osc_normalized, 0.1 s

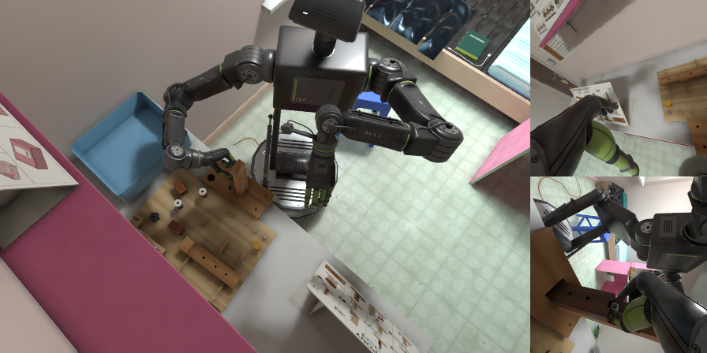R 338 -257 169, 37 67 -65, -87 49 0, 3, tips 15 34 124, 16 59 125, 7 45 65, -10 42 58, -22 41 53. L 426 -4 352, 0 0 -100, -100 0 0, 96, tips 15 12 123, 21 -106 124, 4 -106 125, -13 -107 122, -28 -104 102. Base. Camera 762 -107 1261, -36 -3 -93, -11 99 1

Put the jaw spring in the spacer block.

[0.000, 0.000, 0.000, 0.000, 0.000, 0.000, 0.91, -0.001, -0.013, 0.001, -0.003, 0.013, 0.000, 0.000, 0.000, 0.000, 0.000, 0.000, 0.000, 0.000, 0.000, 0.000, 0.000, 0.000, 0.000, 0.000, 0.000, 0.000, -1.00, 0.000, 0.000, 0.000, 0.000, 0.000, 0.000, 0.000, 0.000, 0.000, 0.000, 0.000, 0.000, 0.000, 0.000, 0.000, 0.000, 0.000, 0.000]
